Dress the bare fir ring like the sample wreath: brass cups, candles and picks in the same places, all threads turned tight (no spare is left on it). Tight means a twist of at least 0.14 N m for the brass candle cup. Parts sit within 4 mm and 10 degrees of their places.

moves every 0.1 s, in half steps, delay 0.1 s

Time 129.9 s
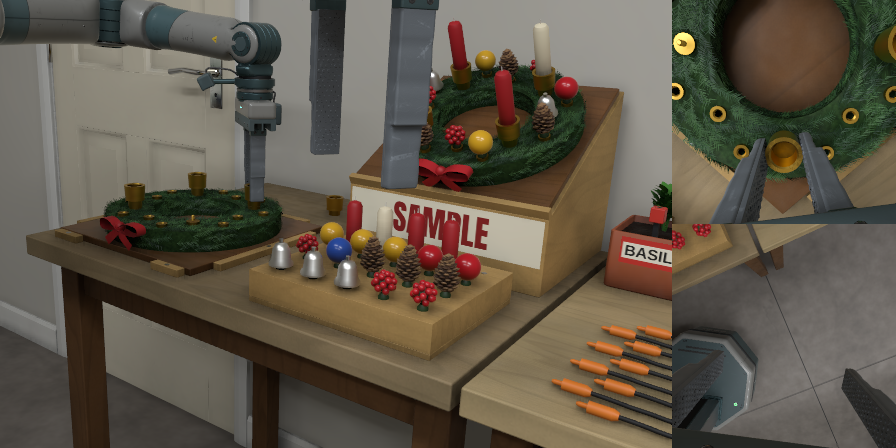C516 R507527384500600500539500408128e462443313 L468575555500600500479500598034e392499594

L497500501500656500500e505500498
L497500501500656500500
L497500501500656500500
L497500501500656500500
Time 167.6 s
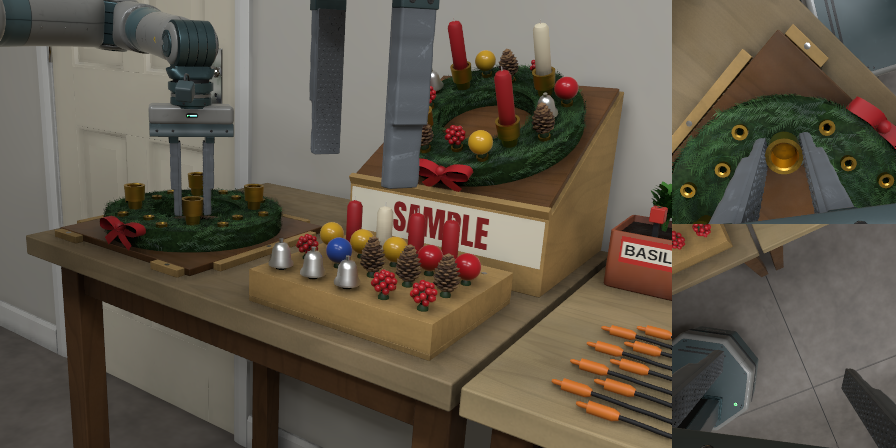C516 R507527383500600500539500408128e462443313 L446576526500600500403500476035e395501593

L497498501500584500500
L497498501500618500500
L497498501500636500500e502496501
L497498501500642500500
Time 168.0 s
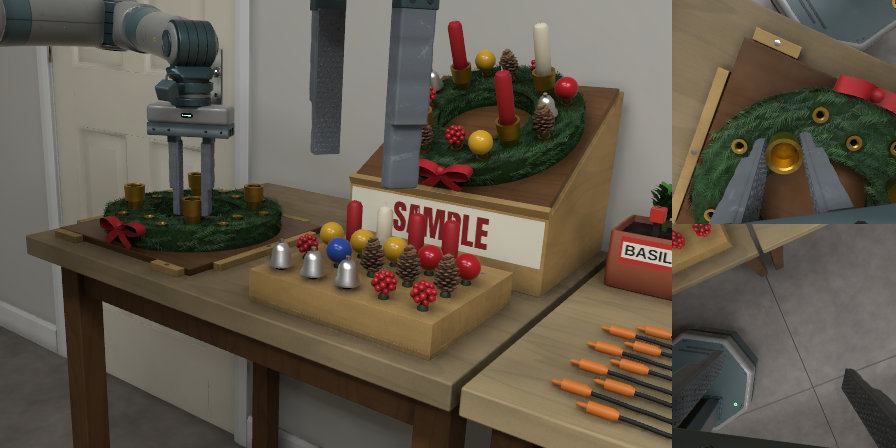C516 R507527384500600500539500408128e462443313 L446576526500600500403500526035e395501593

L497498501500644500500
L498498499500644500500e501492498
L498498499500646500500
L498498499500646500500
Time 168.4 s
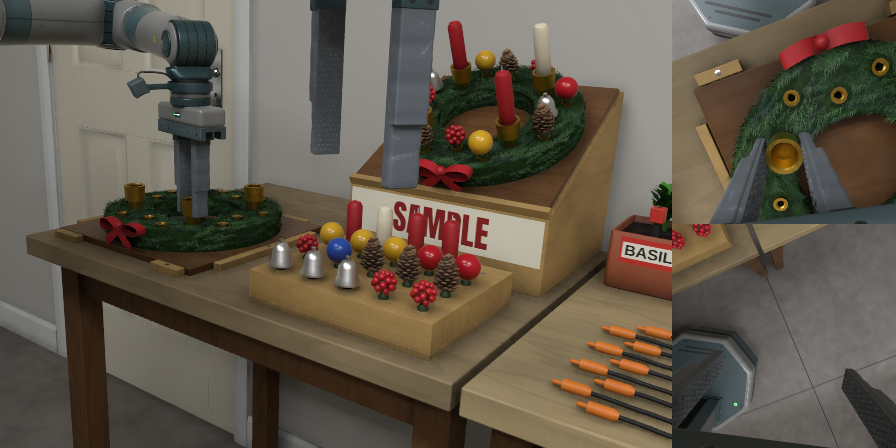C516 R507527384500600500539500408128e462443313 L446576526500600500447500585035e395500593

L498498499500646500500e499494502
L498498499500646500500
L498498499500646500500
L498498499500646500500e499496502
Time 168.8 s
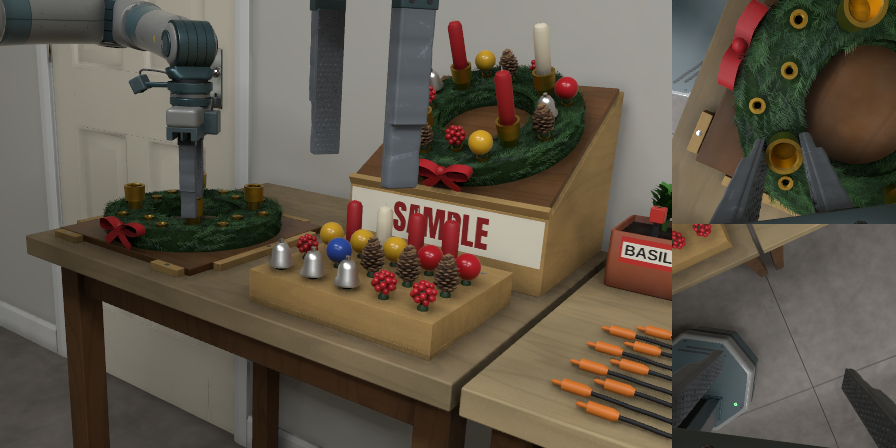C516 R507527384500600500539500408128e462443313 L446576526500600500521500598035e395499593

L498498499500646500500
L498498499500646500500e503490499
L498498499500646500500
L498498499500644500500
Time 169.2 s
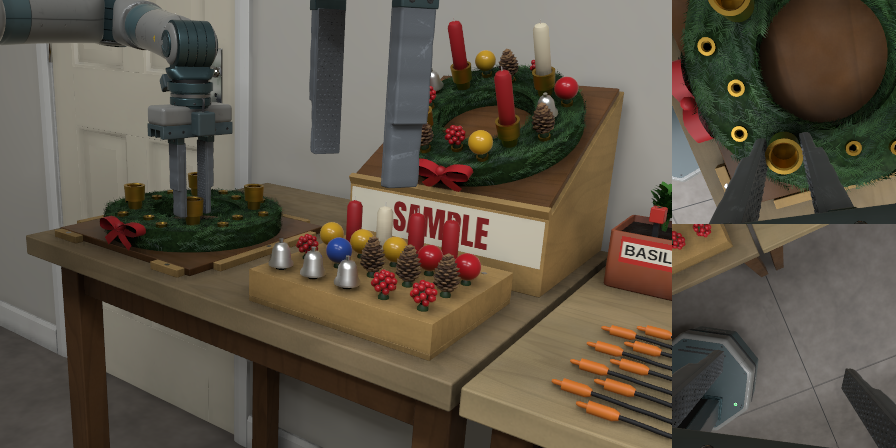C516 R507527384500600500539500408128e462443313 L446576526500600500583500556035e395498593

L498498499500644500500e503496499
L498498499500646500500
L498498499500646500500
L498498499500646500500e503492499
